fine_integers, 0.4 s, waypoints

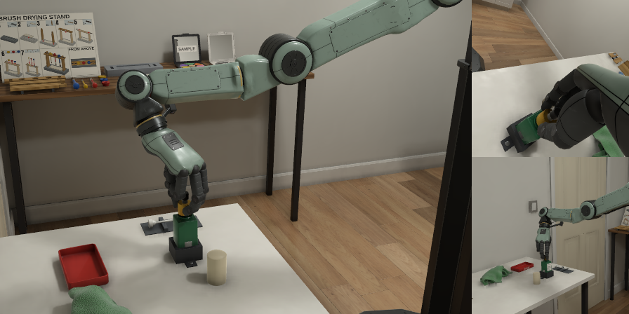R 677 215 127, -1 0 -100, -70 72 0, 20, tips 20 35 148, 31 75 150, 6 73 150, -13 51 68. Camera 720 1358 685, -12 -92 -37, -99 12 2
67732,21475,12668,11813,-29064,-50,1983,2008,3505,14842,3053,7459,15025,617,7337,14951,-1349,5150,6756

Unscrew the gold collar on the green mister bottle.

67744,21483,12726,8994,-30111,-3,2286,2004,3306,14775,3053,7558,15025,617,7437,14951,-1346,5098,6769
